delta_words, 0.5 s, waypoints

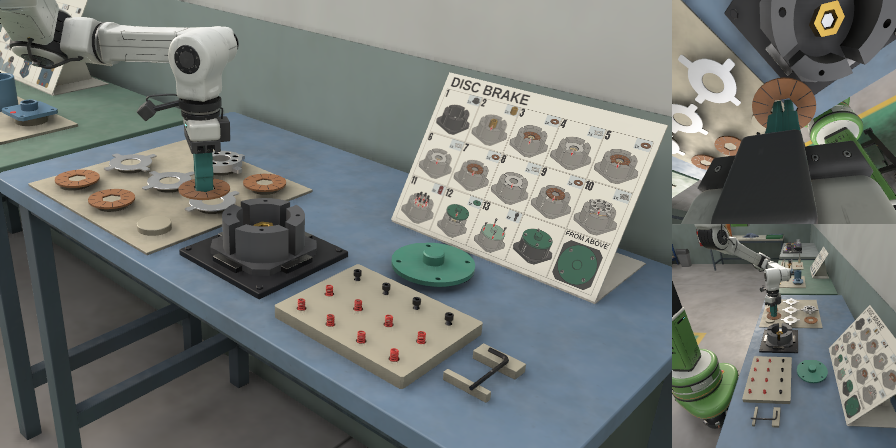R -213 532 1253, 0 100 0, 29 0 -96, 3. Base. Camera 641, 1 43 90, 100 -3 0

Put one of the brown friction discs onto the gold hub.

R right 100 down 12 near 42 tipaway 0 open 5 B500500500
